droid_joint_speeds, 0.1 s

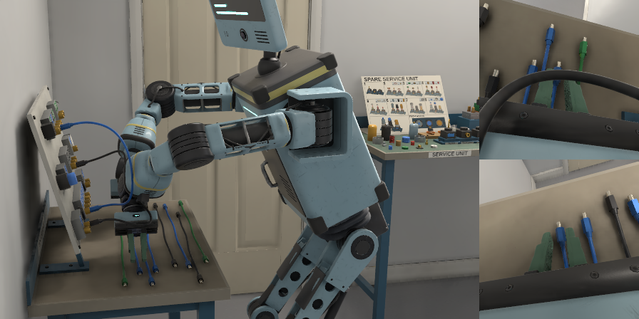R joints 117 16 -127 86 -100 96 -18, 508 -253 39, 0 -71 -71, -100 1 0, 21. L joints 112 16 -120 84 -105 101 -19, 509 229 39, 1 70 -71, 100 -1 0, 17. Torso joints 422. Base. Camera 611 1815 674, -22 -95 -23, -97 22 1

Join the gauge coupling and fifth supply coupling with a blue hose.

[-0.11, -0.02, -0.04, -0.07, -0.06, -0.07, 0.03, 0.81, -0.10, 0.00, -0.03, -0.08, -0.06, -0.08, 0.04, 0.85, 0.000, 0.000, 0.000, 0.00]
